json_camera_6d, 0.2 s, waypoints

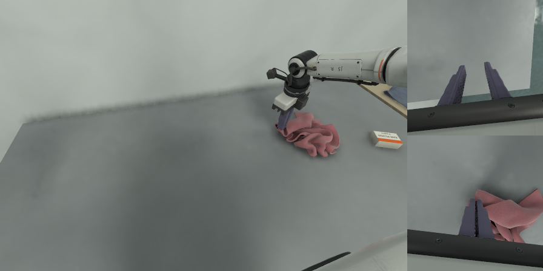R 294 -38 748, 9 60 80, 77 -55 33, 3. L -444 149 380, 0 69 72, 24 70 -67, 40. Base. Head -20 46. Camera 730, 0 -70 -72
{"right": {"position": [0.294, -0.038, 0.748], "rotation": [-0.631, -0.584, 0.510, 0.771, -0.547, 0.326], "gripper": 0.003}, "left": {"position": [-0.444, 0.149, 0.380], "rotation": [0.970, -0.173, 0.168, 0.242, 0.698, -0.674], "gripper": 0.040}, "base": [0.000, 0.000, 0.000], "head": [-0.349, 0.802]}

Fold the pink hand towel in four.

{"right": {"position": [0.291, -0.050, 0.728], "rotation": [-0.644, -0.588, 0.489, 0.762, -0.551, 0.340], "gripper": 0.000}, "left": {"position": [-0.444, 0.149, 0.380], "rotation": [0.970, -0.173, 0.169, 0.242, 0.698, -0.674], "gripper": 0.040}, "base": [0.000, 0.000, 0.000], "head": [-0.349, 0.802]}
